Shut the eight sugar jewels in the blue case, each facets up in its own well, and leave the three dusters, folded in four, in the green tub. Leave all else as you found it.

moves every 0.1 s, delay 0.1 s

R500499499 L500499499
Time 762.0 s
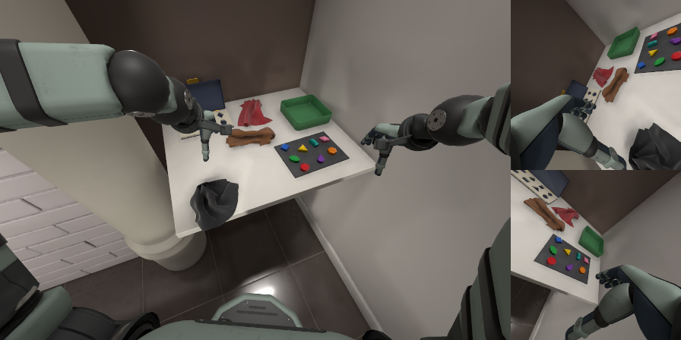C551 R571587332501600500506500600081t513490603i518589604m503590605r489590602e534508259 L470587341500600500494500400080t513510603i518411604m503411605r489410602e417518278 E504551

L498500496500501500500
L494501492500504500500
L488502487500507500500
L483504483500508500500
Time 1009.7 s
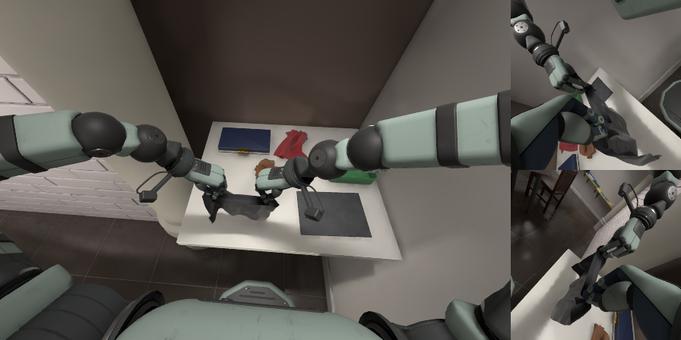C554 R507612308500600500405500530000t512538604i521539605m505543606r491536547e573515273 L473612310500600500400500498000t510468605i520462604m506459606r492464547e390544279 E505554

R499512500 L499512501500501501500
R501512505 L500512506
R502512511 L502512511
R503512515 L502512515
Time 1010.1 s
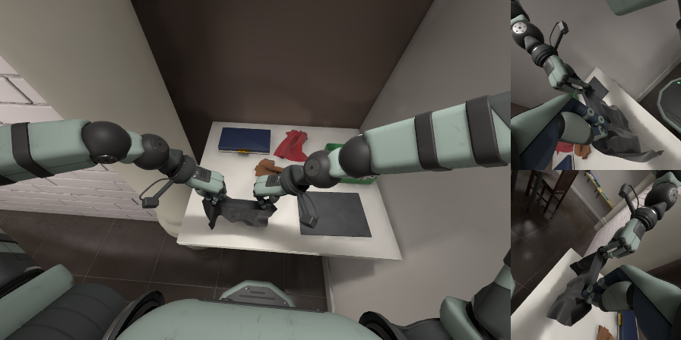C554 R506618308500600500405500530000t512538604i521539605m505543606r491536547e572518278 L472618310500600500400500500000t510468605i520462604m506459606r492464547e391546281 E505554

R503512517 L502512516
R503512516 L502511516
R502512516 L502511516e508507513
R502512516 L502512516
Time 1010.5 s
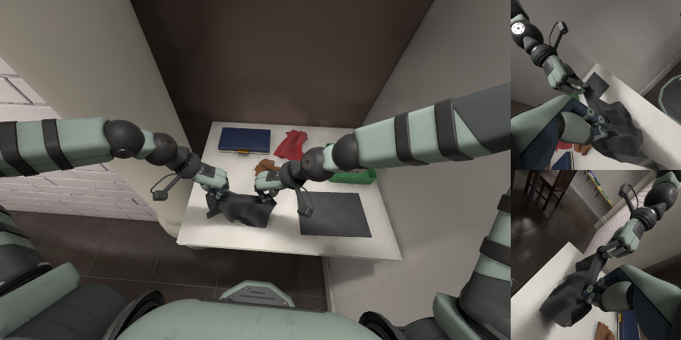C554 R507623315500600500405500530000t512538604i521539605m505543606r491536547e570523283 L473624317500600499400500500000t510468605i520462604m506459606r492464547e394547286 E505554

R503512516 L502512516
R503512516 L502512517
R503513516 L502512517
R503512516 L502512516
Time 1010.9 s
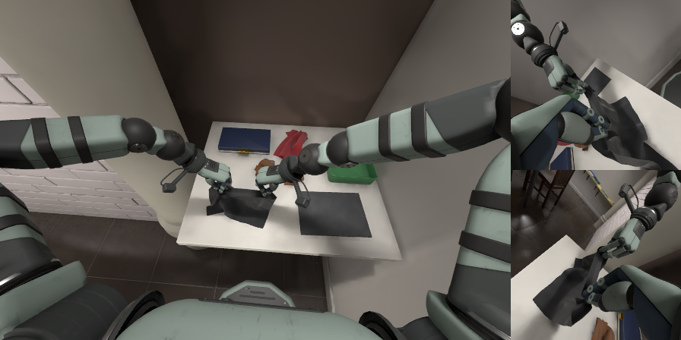C554 R508629323500600500405500530000t512538604i521539605m505543606r491536547e569528289 L474629325500600499400500500000t510468605i520462604m506459606r492464547e398550291 E505554

R502512517 L502512516
R502512516 L502511516
R503511516 L502511516
R503510516 L502510516
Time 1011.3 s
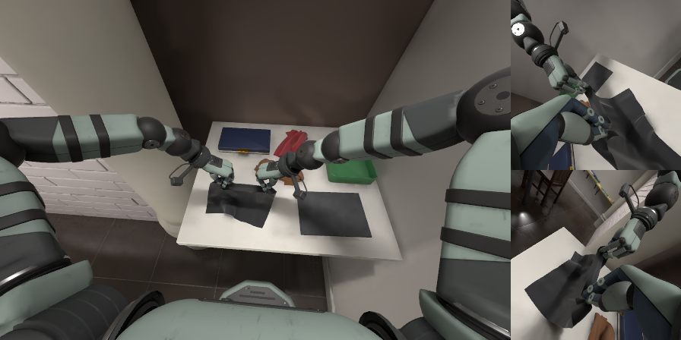C554 R508634331500600499405500530000t512538604i521539605m505543606r491536547e568534293 L474635332500600499400500500000t510468605i520462604m506459606r492464547e402552296 E505554

R502510515 L502509515
R502509515 L502508515
R502507514 L501507514
R502506514 L501506514
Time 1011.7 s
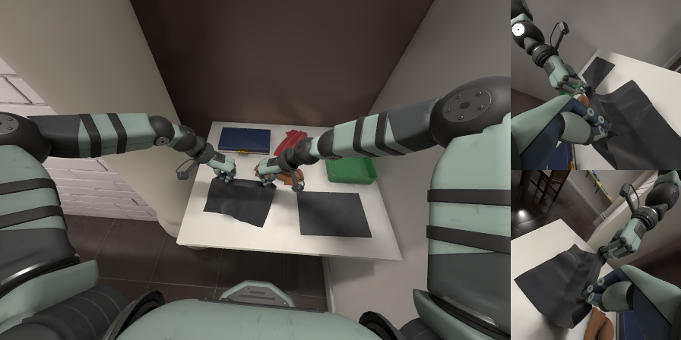C554 R509639338500600499405500530000t512538604i521539605m505543606r491536547e567540297 L475639340500600499400500500000t510468605i520462604m506459606r492464547e407554300 E505554

R502506514 L502506514
R502506514 L502506514
R502506512 L501505512
R502505510 L501504509
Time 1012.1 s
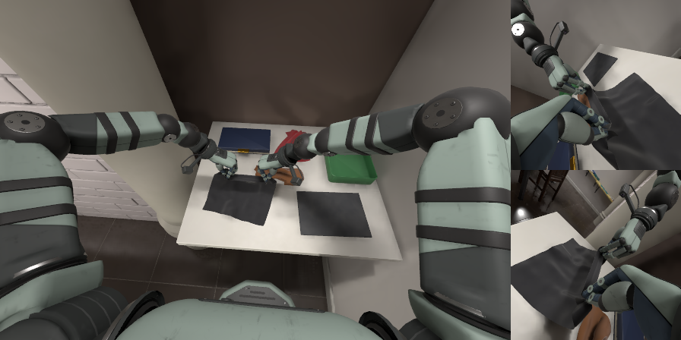C554 R510642345500600500404500530000t512538604i521539605m505543606r491536547e565545299 L476642346500600499400500500000t510468605i520462604m506459606r492464547e411557304 E505554

R502503506 L501503506
R502501504 L501501504
R501500502 L500500502
hold
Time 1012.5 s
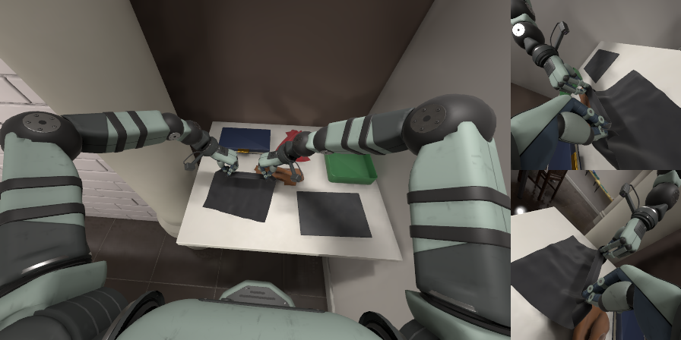C554 R510644348500600500404500530000t512538604i521539605m505543606r491536547e564548300 L476644350500600499400500500000t510467605i520462604m506459606r492464547e414558305 E505554

hold
hold
R500500497500501500500 L500500498500501500500
R498500496 L498500497
R496500495500502500500 L496501497501501500500
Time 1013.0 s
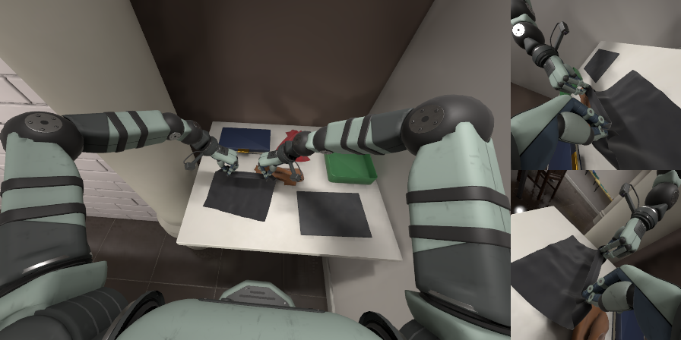C554 R510644348500600500405500530000t512538604i521539605m505543606r491536547e564548301 L476644350500600499400500500000t510467605i520462604m506459606r492464547e414558305 E505554

R495501494500503500500 L495501496501502500500
R494502492500504500500 L493501495500503500500
R492502491500504500500 L492501494500503500500
R491501491500504500500 L492502494500503500500
